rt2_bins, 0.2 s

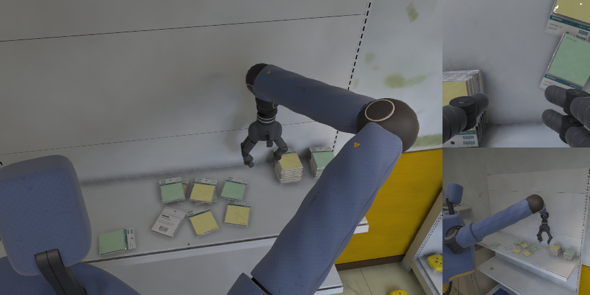R 841 -117 118, 1 -1 -100, -40 92 -1, 63, tips 0 -44 176, 15 42 178, -15 42 178. Base. Camera -138 -337 1082, 69 27 -67, 35 -94 -1

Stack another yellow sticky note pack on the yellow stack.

0 103 160 117 126 129 117 149 128 128 128 128 128 128 128 128 128 128 128 128
